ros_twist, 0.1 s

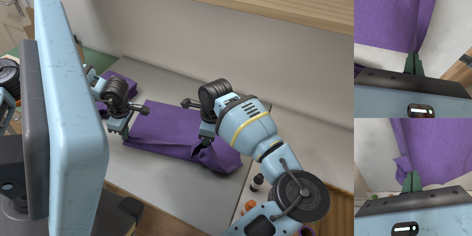R 534 -211 106, -1 0 -100, 99 13 0, 2. L 483 75 51, 0 0 -100, -99 -12 0, 2. Base. Camera 55 -296 743, 62 25 -74, 39 -92 2

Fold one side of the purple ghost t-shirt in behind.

right_twist: {linear: {x: 0.094, y: 0.011, z: -0.058}, angular: {x: 0.00, y: 0.00, z: 0.00}}
right_gripper: {position: 0.000}
left_twist: {linear: {x: 0.034, y: 0.005, z: -0.014}, angular: {x: 0.00, y: 0.00, z: 0.00}}
left_gripper: {position: 0.000}
cmd_vel: {linear: {x: 0.000, y: 0.000}, angular: {z: 0.00}}
